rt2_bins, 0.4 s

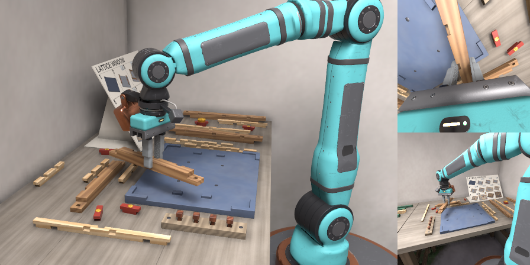R 556 226 892, 0 0 -100, 50 86 0, 28. Camera 398 1089 1264, 5 -95 -32, -100 -7 4

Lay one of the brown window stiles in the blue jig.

0 71 153 107 128 128 190 255
